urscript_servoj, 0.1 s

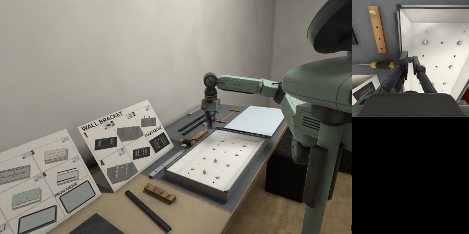R joints 40 105 -75 99 -73 102 -58, 707 100 111, 2 0 -100, -86 -51 -2, 10. Torso joints 549. Base. Camera -188 630 548, 88 -33 -34, -38 -92 -9
servoj([0.6955, 1.8389, -1.3075, 1.7232, -1.2798, 1.7733, -1.0099])
rq_move(234)
set_torso([0.549])
set_base([0.000, 0.000, 0.0000])

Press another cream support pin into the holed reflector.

servoj([0.7743, 1.8376, -1.2539, 1.9320, -1.2071, 1.7598, -0.8663])
rq_move(254)
